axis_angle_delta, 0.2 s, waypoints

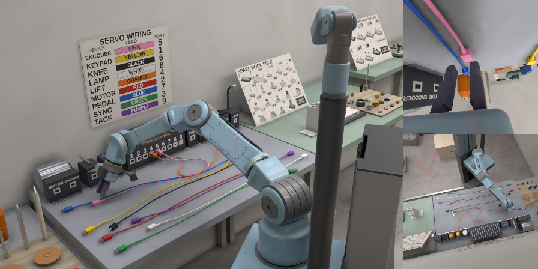R 741 -91 845, 26 42 -87, -85 52 -1, 21. Base. Camera -150 1066 1705, 36 -84 -41, -93 -38 -3

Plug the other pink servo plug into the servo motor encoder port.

position: 0.5 1.0 -2.0; rotation: -0.02 -0.07 1.00 1.7; gripper: 2.0
base: 0.0 0.0 0.0
